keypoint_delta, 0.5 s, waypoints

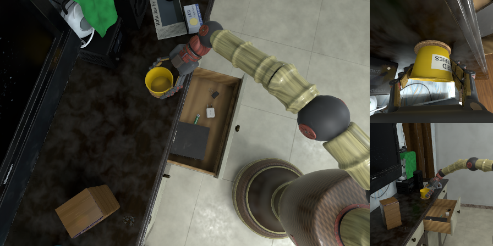R -101 896 319, -67 64 -36, 55 11 -83, 94. Camera 1890, 0 98 18, 100 0 0

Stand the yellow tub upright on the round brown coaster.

R500505500489497519509502484
